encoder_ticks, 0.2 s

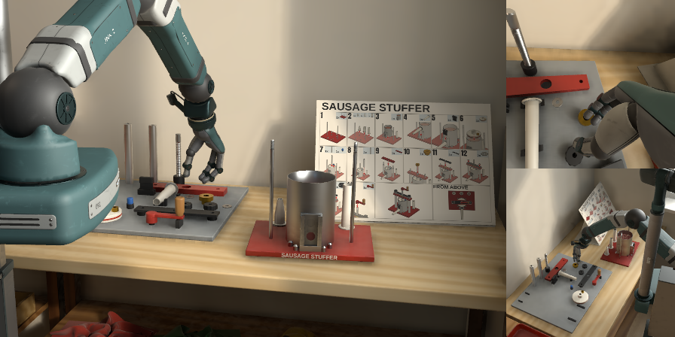R joints -72 54 79 27 40, 232 623 944, -42 -3 -91, 73 58 -36, 33, tips 15 23 124, 21 71 126, 4 71 125. Torso joints 730. Base. Camera 411 -1046 1391, -2 97 -25, 100 3 1
1233,2660,2948,2358,2501,33,15,23,124,21,71,126,4,71,125,730,0,0,2048

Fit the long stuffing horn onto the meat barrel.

1216,2689,2875,2451,2615,34,15,22,124,21,71,126,4,71,125,730,0,0,2048
